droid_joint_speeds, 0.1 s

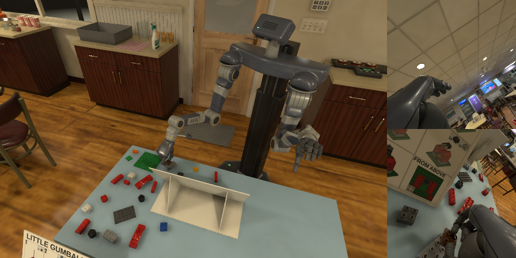R joints 5 27 0 77 10 -69 -16, 593 -202 49, -1 1 -100, 98 19 0, 7, tips 17 31 107, 18 62 108, 6 44 63, -10 42 57, -22 42 51. L joints 25 6 17 130 43 -39 -31, 467 390 395, 89 24 -37, -36 -9 -93, 96, tips 15 12 123, 21 -106 124, 4 -106 125, -13 -107 122, -28 -104 102. Torso joints 537. Base. Camera 1125 477 955, -58 -53 -61, -69 72 3

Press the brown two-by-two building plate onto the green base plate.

[0.48, 0.41, 0.14, -0.64, 0.50, -0.05, -1.00, 1.00, 0.000, 0.000, 0.000, 0.000, 0.000, 0.000, 0.000, 0.000, 0.000, 0.000, 0.000, 0.000, 0.000, 0.000, 0.000, 0.00, 0.00, 0.00, 0.00, 0.00, 0.00, 0.00, 0.00, 0.000, 0.000, 0.000, 0.000, 0.000, 0.000, 0.000, 0.000, 0.000, 0.000, 0.000, 0.000, 0.000, 0.000, 0.000, 0.000, 0.000, 0.000, 0.00]
